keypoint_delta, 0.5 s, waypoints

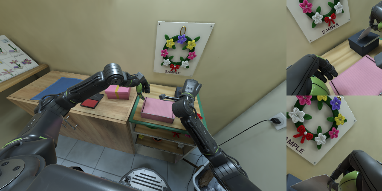R 264 364 421, 46 67 59, 28 -74 61, 0, tips 15 39 123, 17 51 125, 7 44 63, -10 41 57, -22 41 52. L 12 374 378, 33 94 -10, -45 6 -89, 40, tips 15 -19 124, 21 -74 125, 4 -75 125, -13 -75 121, -28 -77 109. Base. Camera 1345, 0 71 70, 100 0 0

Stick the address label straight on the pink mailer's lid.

R492473499476521486466527493t501505498i501493498m500501500r499501499l500501499 L500500500502500504498501496t500500500i500500500m500500500r500501500l500500500 B500500500
